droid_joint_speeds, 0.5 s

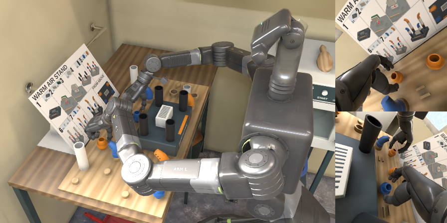R joints 67 49 -69 83 93 -56 -33, 547 -227 71, 0 0 -100, 53 85 0, 49, tips 15 15 124, 24 79 126, 6 78 125, -9 40 66, -21 39 60. L joints 72 5 -75 66 33 -73 61, 619 -28 72, 0 1 -100, -100 1 0, 49, tips 15 -15 124, 24 -79 126, 7 -79 125, -10 -41 66, -22 -39 60. Torso joints 277. Base. Camera 90 770 1009, 23 -72 -65, -95 -31 0

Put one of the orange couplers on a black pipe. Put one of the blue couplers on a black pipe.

[-0.07, -0.03, -0.02, -0.06, -0.01, 0.07, -0.06, 0.70, 0.000, 0.016, 0.000, 0.000, -0.017, 0.000, 0.000, -0.017, 0.000, 0.000, 0.000, 0.000, 0.000, 0.000, 0.000, -0.05, -0.02, -0.04, -0.07, -0.04, 0.08, 0.04, 0.71, 0.000, -0.017, 0.000, 0.000, 0.019, 0.000, 0.000, 0.017, 0.000, 0.000, 0.000, 0.000, 0.000, 0.000, 0.000, 0.001, 0.000, 0.000, 0.000]
